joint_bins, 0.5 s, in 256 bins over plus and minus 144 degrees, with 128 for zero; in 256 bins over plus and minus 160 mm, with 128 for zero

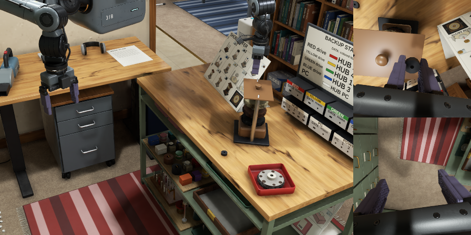R joints 16 110 -20 130 -75 13 125, 299 -463 393, 0 0 -100, 0 100 0, 94. L joints 100 55 -113 89 -75 6 153, 509 392 300, 0 -1 -100, -48 88 -1, 26. Torso joints 668. Base. Camera 1340 -1090 1099, -55 64 -54, 74 67 3

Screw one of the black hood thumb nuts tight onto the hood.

128 128 128 128 128 128 128 255 125 127 128 124 130 127 132 0 129 128 128 128
